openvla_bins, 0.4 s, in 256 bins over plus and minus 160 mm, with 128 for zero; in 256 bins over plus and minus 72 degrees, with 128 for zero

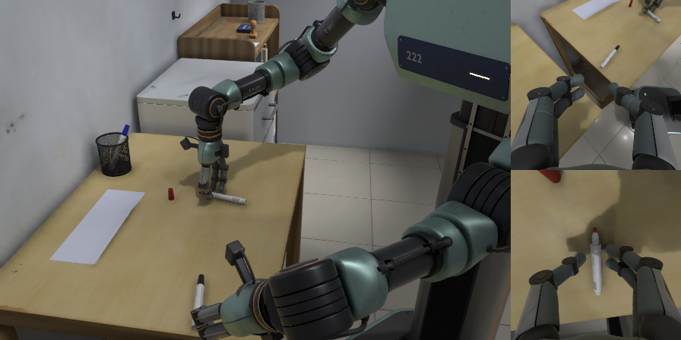R -108 50 1282, 1 87 49, 36 -46 81, 28, tips 0 -23 145, 12 22 146, -12 22 146. L -43 197 700, -42 29 86, 82 -28 49, 34, tips 0 27 146, 12 -25 147, -12 -25 147. Camera 690, 0 -88 -48

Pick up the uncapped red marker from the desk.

129 135 132 128 128 129 59 128 128 128 128 128 128 128 128 128 128 128 128 128 128 128 69 128 128 128 128 128 128 128 128 128
